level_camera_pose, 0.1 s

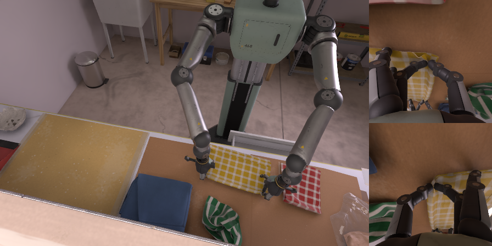R 111 1108 514, 13 99 -4, 31 -1 95, 0, tips 0 -3 142, 23 85 143, 0 14 144, -23 80 144. L 399 1107 417, -20 98 7, -31 0 -95, 0, tips 0 3 144, 23 -82 143, 0 -14 144, -23 -83 143. Base. Camera 1979, 0 79 61, 100 -1 0
R528777378513599496531499595000t500500500i500500500m500500500r500500500 L600777354480598507469500405000t500500500i500500500m500500500r500500500 B500500500

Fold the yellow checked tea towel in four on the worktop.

R528777378513599496531500595000t500518490i500504497m500472486r500497501 L600777354480598506469500405000t500506499i500488493m500505499r500487492
